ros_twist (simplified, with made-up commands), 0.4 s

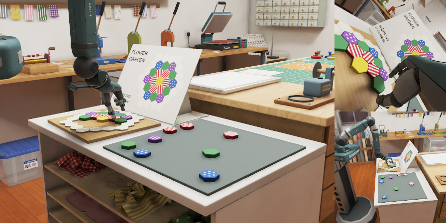R 461 299 61, 26 2 -97, 68 71 20, 34, tips 16 13 125, 15 80 125, 7 43 74. Base. Camera 137 -961 399, 36 90 -25, 92 -38 -1

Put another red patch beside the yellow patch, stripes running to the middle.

twist: {linear: {x: -0.103, y: -0.179, z: 0.002}, angular: {x: 0.10, y: 0.22, z: -0.41}}
gripper: {position: 0.033}
thumb: {thumb_x: 0.000, thumb_y: 0.002, thumb_z: 0.000}
index: {index_x: 0.000, index_y: 0.000, index_z: 0.000}
middle: {middle_x: 0.000, middle_y: 0.000, middle_z: 0.000}
cmd_vel: {linear: {x: 0.000, y: 0.000}, angular: {z: 0.000}}
